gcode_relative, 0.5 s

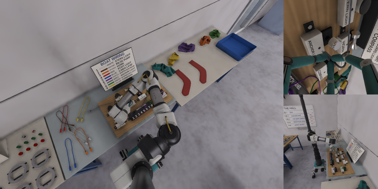R 467 -213 82, 52 -54 -66, 48 -46 75, 8, tips 0 -15 199, 7 4 201, -7 4 201. Base. Camera 33 -43 1103, 38 -27 -89, -59 -81 0

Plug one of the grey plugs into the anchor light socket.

G91 G1 X1.2 Y-1.7 Z-3.8 A-0.1 B-0.2 C0.0 S0.0
